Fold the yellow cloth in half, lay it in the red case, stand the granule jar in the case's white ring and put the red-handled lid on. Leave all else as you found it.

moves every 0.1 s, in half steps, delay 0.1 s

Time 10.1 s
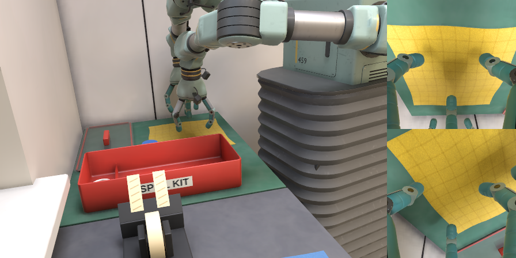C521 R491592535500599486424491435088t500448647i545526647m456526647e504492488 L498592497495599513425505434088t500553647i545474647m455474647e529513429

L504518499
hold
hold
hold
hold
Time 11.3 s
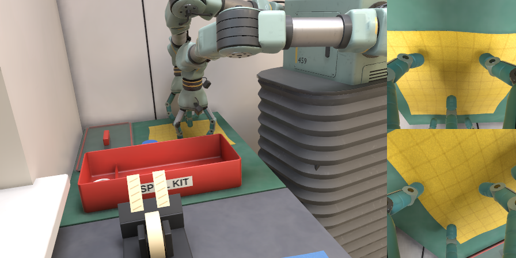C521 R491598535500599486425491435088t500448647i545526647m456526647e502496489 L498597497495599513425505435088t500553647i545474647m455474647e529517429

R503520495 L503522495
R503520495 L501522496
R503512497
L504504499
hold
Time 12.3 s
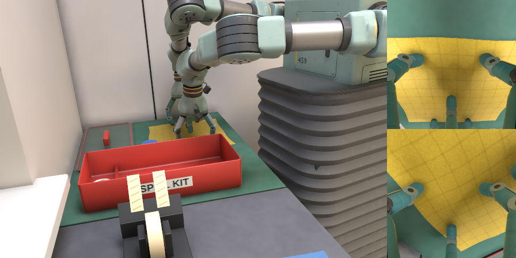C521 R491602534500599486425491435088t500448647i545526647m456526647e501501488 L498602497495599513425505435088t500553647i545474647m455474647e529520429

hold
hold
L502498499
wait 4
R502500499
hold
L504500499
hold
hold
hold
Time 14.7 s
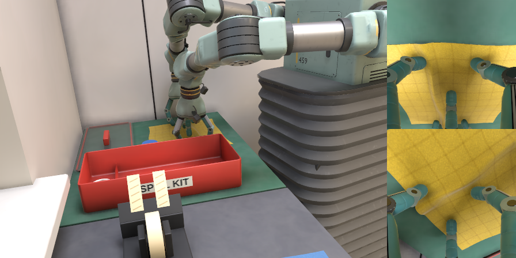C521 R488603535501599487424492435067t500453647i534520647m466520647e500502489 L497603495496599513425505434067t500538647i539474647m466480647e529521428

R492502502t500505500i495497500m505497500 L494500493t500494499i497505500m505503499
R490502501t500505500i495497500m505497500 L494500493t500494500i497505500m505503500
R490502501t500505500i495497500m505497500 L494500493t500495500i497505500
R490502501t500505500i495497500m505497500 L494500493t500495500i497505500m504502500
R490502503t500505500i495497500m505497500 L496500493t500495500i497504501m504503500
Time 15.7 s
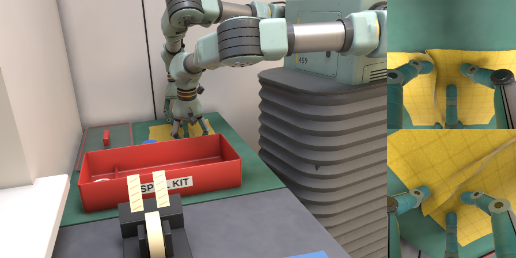C521 R485603536501599486424492436043t500457647i520512647m481511647e499503490 L494603492495599513425505434039t500522647i529479646m478488647e529521427

R490504503i495497500m506497499 L496500493t500495500i498506500m504503500
R491504505i495497500m506496499 L496500495t500495500i498506500m504503500
R491504505i495497500m505497500 L494500493t500495500i498506500m504503500
R489504505t500501500i495497500m504497500 L494500493t500495500i498505500m505502500
R488504503i495497500m504497500e495502510 L494500493t500495500i498505501m505502500
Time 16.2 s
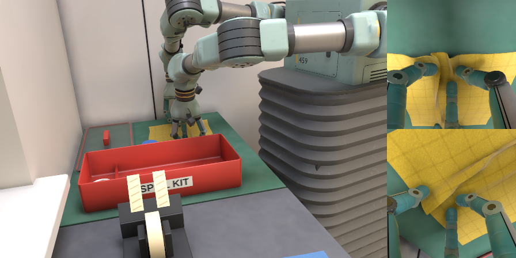C521 R484603537502599486424492436032t500456647i513508647m488507647e499503491 L493603491495599513425505434025t500515647i523482646m484491647e529522426

R488504503t500501500i495497499m505497499e494498514 L496500495t500495500i499505501m505502500
R489504505t500500501i495497499m505497499e495500510 L496500495t500495500i499506501m505503500
R489504505i495497500m505497500 L494500493t500495500i498507500m505503500
R489504505i496497500m504498500 L492500494t500495500i498507500m505503500
R489504505i495497500m505498500 L494500493t500495500i498507500m505503499
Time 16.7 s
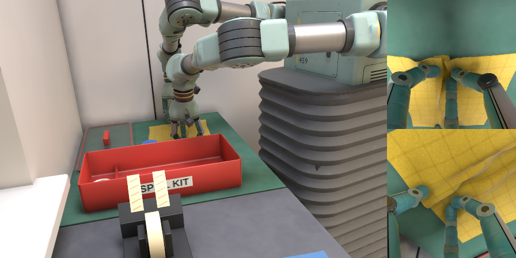C521 R482603537502599486424493436024t500455647i507504647m493503647e498503492 L491603490495599514425505434013t500507647i518484647m490494647e529522426

Ri493497499m506497499 L496502495t500494500i498507500m506504499
R493504504t500504499i493497496m506498496 L497502497t500494499i498507500m506504499
Rt500510498i487493491m513494492 Li498506500m506505499
Rt500516497i481491486m519491487 Lm507506498
Ri481491487m519492487 L499500498t500497499i498506500
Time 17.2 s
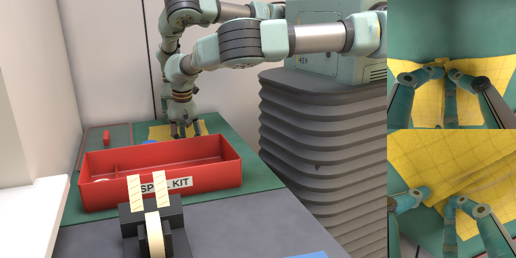C521 R481603538502599486424492436018t500460646i506500647m494499647e498503492 L491603489495599513425505434004t500503648i513488646m493494649e529522426

Rt500511498i480493488m520494488 Li502504500m505505497
Rt500507499i478494489m521495489 Lt500492496i495506497m511509493
Ri478495488 Lt500486493i489508494m518513488
Rt500504499 Lt500483490i485510491m521515484
Rt500504499m521497488 Lt500484490
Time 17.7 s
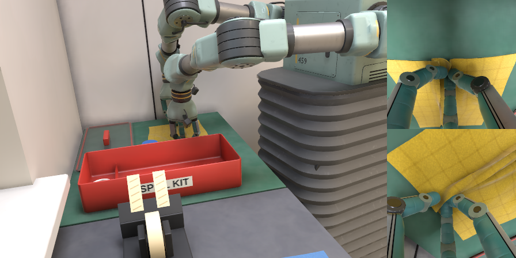C521 R480604538501599486424491435012t500474644i506494647m496493646e498503493 L490603489495599513425505434000t500502648i511492646m495494649e529522425

hold
hold
Rt500504499i475495484m524496485
Rt500509497i469492478m529492479
Rt500510497i469491477m530492478
R504498499t500509496i468491476
Rt500509496m530492477
hold
Rt500509496
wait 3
R502498499
hold
hold
Rt500507498i471493480m527493481
Rt500501500i478497487m520498488
R502496499t500497501i482499491m517499492
Rt500499500i479497488m519498489
Ri480498490m518499491
Rt500499500i481498490m517499491
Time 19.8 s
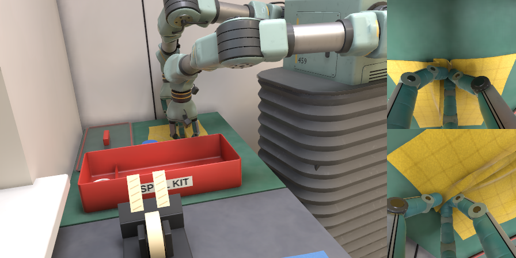C521 R480603538500599486425491435011t500475643i506494647m496493647e498503493 L490603489495599513425505434000t500502647i511492645m495494649e529522425

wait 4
R503476497 L507478502
R503456497501500502500 L505458503499500498500
R503442495 L503442503
R505446496502500501500 L504446501501500496500
R505464496 L504462501
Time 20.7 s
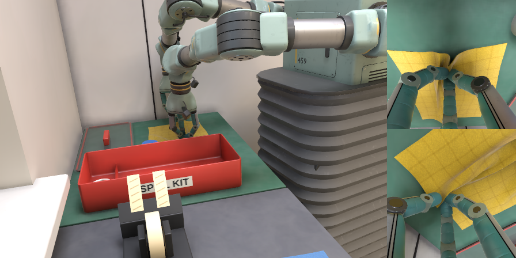C521 R480596537500599486425490435011t500475643i506494647m496493647e500498492 L490596490496599513425505434000t500502647i510492645m495493649e529517425

Rt500502500i479497488m520498489
R502496499t500497503i494506499m504507500
Rt500498503
Rt500499503i498507499m501508500
Rt500503501
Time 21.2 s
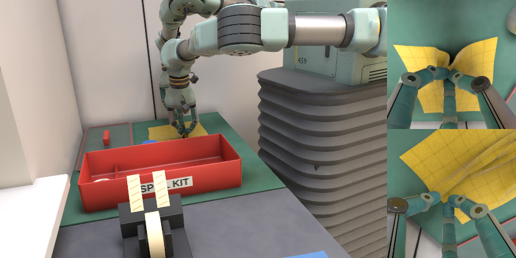C521 R480593537500599487425491435010t500473646i506500649m494499648e501495491 L490593490497599514425507434000t500502647i510492645m495493649e529515425

Rt500505500
Rt500506500
Rt500505500
Rt500505500
Rt500505500
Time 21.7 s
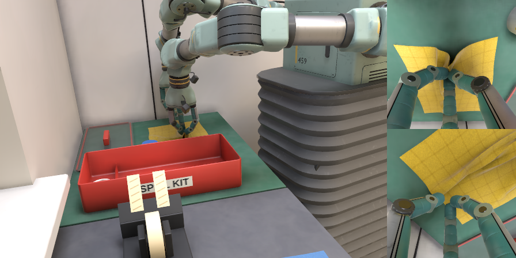C521 R481593537500599487425491435006t500480647i507502648m494502648e501495491 L490593490497599514425507434000t500502647i510492645m495493649e529515425

Rt500505500
Rt500505500
R513500501501500498500t500499500i508506499m491507499
R538506504502498491500t500496500i509507499
R564512507502498485500t500496500i508506499
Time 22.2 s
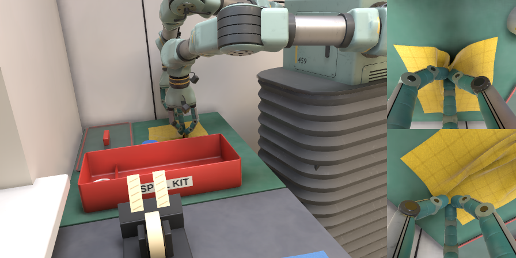C521 R482593538501599487425492435007t500485647i509504647m491504647e501495491 L490593490497599514425507434000t500502647i510492645m495493649e529515425

R581518508503496480500
R579522508503496480500
R560526506m499501500e491524505
R537528504500498494500
R517530501
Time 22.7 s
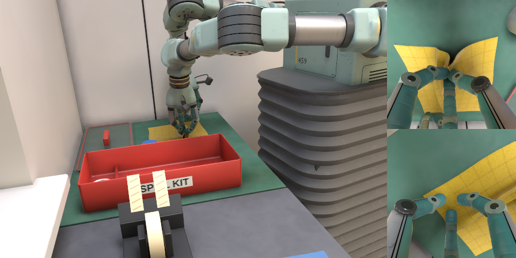C521 R498599539513598489426503433019t500482647i516509647m485509647e500499490 L490593490497599514425507434000t500502647i510492645m495493649e529515425

R506526500
R502516499
R508504500
R523500500
R535500500
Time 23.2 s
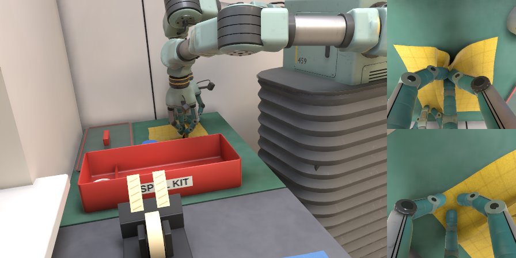C521 R499603540514598489426503433020t500482647i516509647m485509646e499503491 L490593490497599514425507434000t500502647i510492645m495493649e529515425

R542500501
R544500500
R542500501m499497501
R542500501m499496500
R544502500
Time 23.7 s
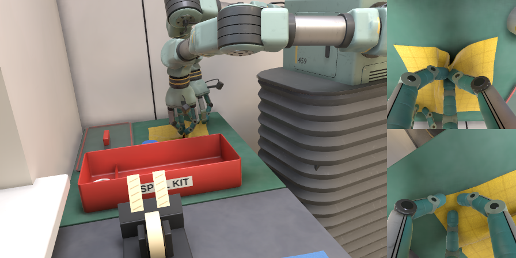C521 R507603540513598489426502432021t500482647i516509647m484512647e499503491 L490593490497599514425507434000t500502647i510492645m495493649e529515425

R540502501m500495500e496504507
R527502501
Rm500495500
Rm501494500
hold
Lt500485491
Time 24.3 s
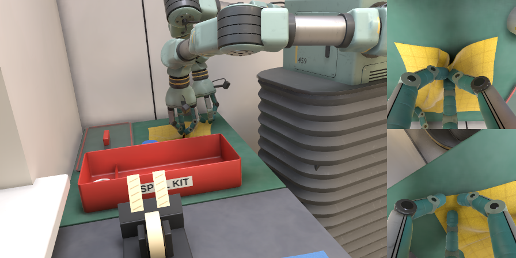C521 R512603540513598489426502433021t500482647i516509647m484511647e498502492 L490593490497599514425507434000t500502647i510492645m495493649e529515425

Rm500495500 L504502499t500490493i491507494m515513488
L504510499t500504498i498503498m502505494
L504518499t500513500i505499501m491499497
Rm499496500 L502518499t500515500i506497502m488496498
R506500500 L502518499t500515500i507496502m489495500
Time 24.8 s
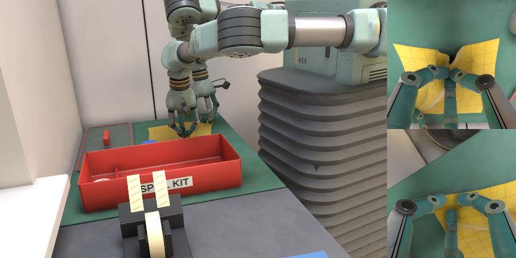C521 R512603540514598489426503433019t500482647i516509647m485509647e498502492 L490595490497599513425507434002t500507646i511494645m494495646e529516425

Rm498496500 L504518501t500507500i504498501m493497501
L524510505501500498500t500502500i501499501m498499501
L549502511502500493500
Rm498498501 L571496517503498489500
L583494520502498487500
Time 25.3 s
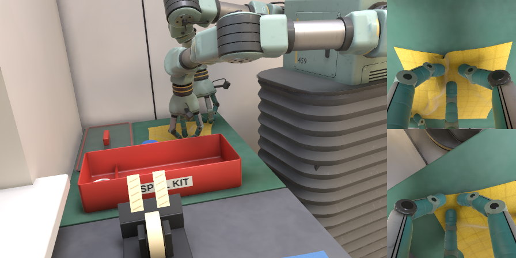C521 R512603540514598489426503432019t500482647i516509647m485507646e498502492 L494599491499599514425509435023t500519647i517490647m483491647e529519425

L571500517503500489500
Rm497499501 L551510512502500491500
L529520506
L515526502
Rm497499501 L506520500
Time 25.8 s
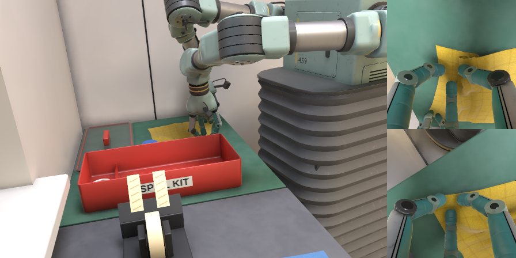C521 R513603540514598489426503432019t500482647i516509647m485508646e498502492 L508601495507599516427516434022t500519647i517490647m484491647e529520424

Rm497500501 L504508499
L517502501
L532502503
Rm497500501 L545500506
L550502507
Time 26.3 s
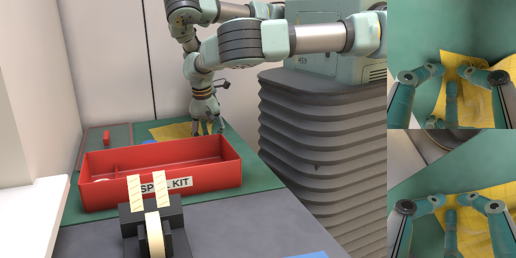C521 R513603540514598489426503432019t500482647i516509647m485508646e498502492 L511603495506599516426515434021t500518646i516490647m484491647e529521423

Rm496501501 L550502507t500502501
L550502507
L550502507
L548500507
L537500504t500500501
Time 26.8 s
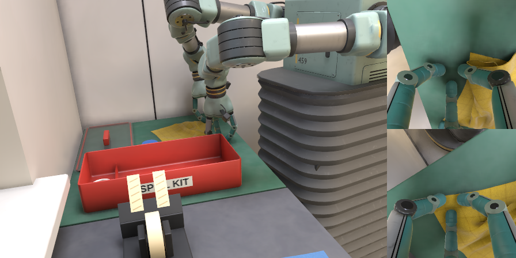C521 R513603540514598489426503433020t500482647i516509647m485508646e498503492 L521603497506599516426515434022t500520647i516490647m484491647e529521423

Rm497501502
hold
Lt500499500
Rm496501502
L506490498501504502500
L504462499501514512500
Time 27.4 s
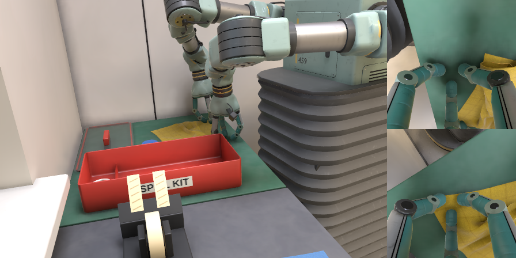C521 R513603540514598489426503433019t500482647i516509647m485509646e498503492 L525603497506599516426515434022t500520647i516490647m484491647e529521423

L487442498502522522500
L459448493501528527500
Rm496502503 L432470488502530529500
L417488486502530530500
L413496485502530530500
